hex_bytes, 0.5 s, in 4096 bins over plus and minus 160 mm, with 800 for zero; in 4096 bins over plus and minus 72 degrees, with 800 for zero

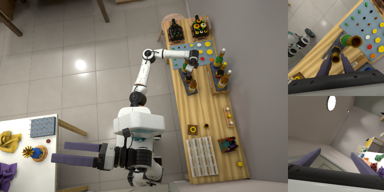R -329 671 62, -97 -24 8, -20 91 36, 128. L 200 1516 718, 0 100 0, 48 0 88, 41. Base. Camera 1694, -10 94 33, 99 10 0

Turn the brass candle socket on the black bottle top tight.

80080080080080080000080080080080180081CFFF800800800
